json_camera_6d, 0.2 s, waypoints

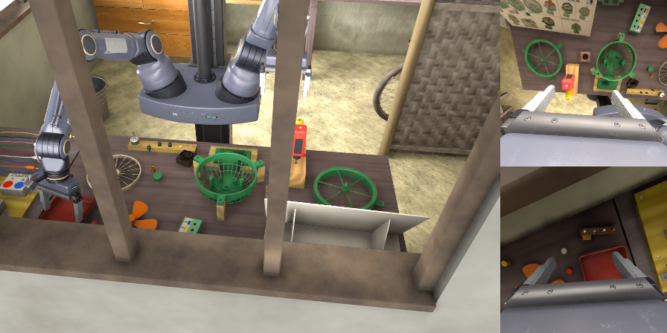R -560 135 1288, -10 86 51, -92 -27 28, 110. L 97 -216 1237, -1 73 68, -99 -8 7, 110. Base. Camera 1085, 1 -73 -68
{"right": {"position": [-0.560, 0.135, 1.288], "rotation": [-0.375, 0.437, -0.817, -0.921, -0.275, 0.276], "gripper": 0.110}, "left": {"position": [0.097, -0.216, 1.237], "rotation": [-0.103, 0.678, -0.728, -0.995, -0.081, 0.065], "gripper": 0.110}, "base": [0.000, 0.000, 0.000]}

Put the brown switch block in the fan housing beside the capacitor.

{"right": {"position": [-0.599, 0.159, 1.277], "rotation": [-0.395, 0.414, -0.820, -0.912, -0.285, 0.295], "gripper": 0.110}, "left": {"position": [0.097, -0.216, 1.237], "rotation": [-0.103, 0.677, -0.729, -0.995, -0.080, 0.066], "gripper": 0.110}, "base": [0.000, 0.000, 0.000]}
